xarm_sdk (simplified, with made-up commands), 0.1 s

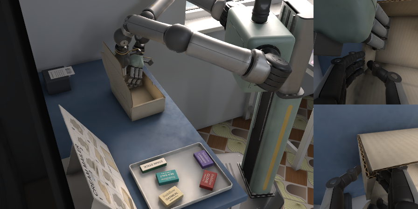R 565 -197 832, 32 33 -89, -40 90 19, 19, tips 0 -17 143, 23 21 146, 0 20 146, -23 18 146. L 606 -171 901, 9 -27 -96, -30 91 -29, 5, tips 0 12 144, 23 -11 147, 0 -11 146, -23 -11 146. Base. Camera 599 1220 1820, -9 -78 -62, -99 11 1
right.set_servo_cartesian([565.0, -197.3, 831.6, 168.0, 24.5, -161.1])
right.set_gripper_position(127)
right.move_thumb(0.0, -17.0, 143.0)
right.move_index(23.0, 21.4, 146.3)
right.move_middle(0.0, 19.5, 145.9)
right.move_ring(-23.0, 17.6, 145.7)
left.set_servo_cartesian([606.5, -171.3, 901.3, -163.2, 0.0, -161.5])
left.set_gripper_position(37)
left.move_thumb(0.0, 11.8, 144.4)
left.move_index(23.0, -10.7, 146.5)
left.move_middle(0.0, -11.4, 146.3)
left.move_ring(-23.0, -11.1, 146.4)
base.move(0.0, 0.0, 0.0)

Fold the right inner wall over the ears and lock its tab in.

right.set_servo_cartesian([565.1, -197.6, 831.5, 168.0, 24.5, -161.1])
right.set_gripper_position(20)
right.move_thumb(0.0, -6.0, 139.0)
right.move_index(23.0, 12.4, 144.3)
right.move_middle(0.0, 12.9, 143.9)
right.move_ring(-23.0, 12.1, 143.6)
left.set_servo_cartesian([606.6, -171.4, 901.3, -163.2, 0.0, -161.5])
left.set_gripper_position(43)
left.move_thumb(0.0, 12.5, 144.6)
left.move_index(23.0, -10.9, 146.6)
left.move_middle(0.0, -11.7, 146.4)
left.move_ring(-23.0, -11.5, 146.6)
base.move(0.1, 0.0, 0.0)
